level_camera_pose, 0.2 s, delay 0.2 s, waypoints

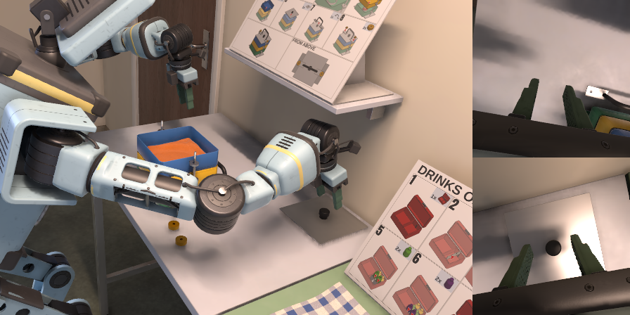R 301 642 1009, 32 92 21, 53 1 -85, 56. L -106 554 1359, 16 98 11, 57 0 -82, 36. Base. Camera 711, 4 48 88, 100 -9 0
R575661502532592521553501415056 L473639590516598511557500418036 B500500500

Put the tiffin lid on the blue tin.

R574667502532593521553501415056 L474639590516598511556500417036
